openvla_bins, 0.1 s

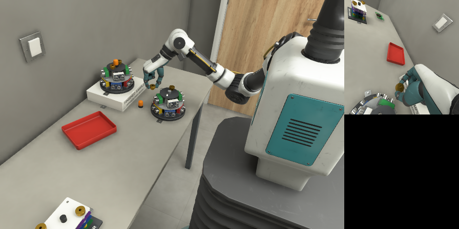R -83 -124 1067, -7 77 63, -95 14 -29, 9, tips 15 31 124, 15 64 125, 6 45 63, -10 43 56, -22 42 51. Base. Camera 737, 7 -78 -63

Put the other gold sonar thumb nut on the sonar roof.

129 128 129 128 128 128 0 128 128 128 128 128 128 128 128 128 128 128 128 128 128 128 128 128 128
